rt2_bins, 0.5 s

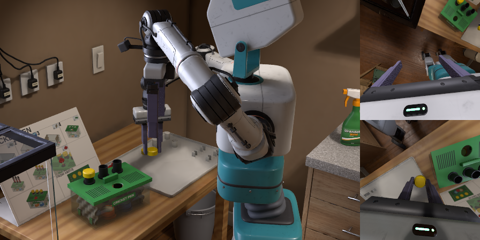R 379 -263 174, -1 -1 -100, 93 37 -1, 40. L 300 220 500, 0 0 -100, 0 -100 0, 128. Base. Camera 135 1491 1063, 8 -91 -40, -100 -9 2

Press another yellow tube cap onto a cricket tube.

0 203 182 148 128 128 83 195 128 128 128 128 128 128 0 128 128 128
